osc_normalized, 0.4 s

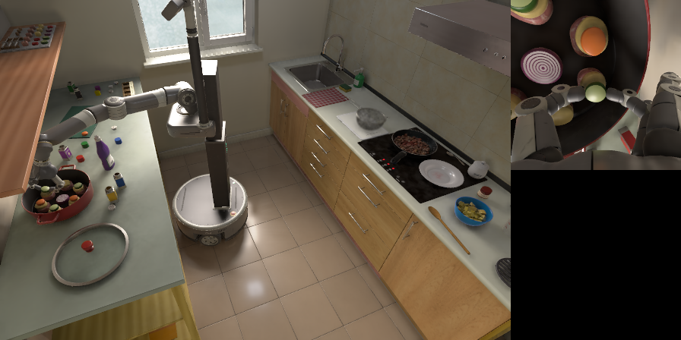R 694 560 54, 32 8 -94, 94 6 33, 32, tips 0 -29 158, 30 114 166, 0 27 160, -30 105 171. Base. Camera -294 1589 1122, -3 -73 -68, -100 4 0

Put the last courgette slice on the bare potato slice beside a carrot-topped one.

[0.000, 0.001, -0.021, -0.001, 0.007, 0.000, 0.77, 0.000, 0.000, 0.000, 0.000, 0.000, 0.000, 0.000, 0.000, 0.000, 0.000, 0.000, 0.000, 0.000, 0.000, 0.000]
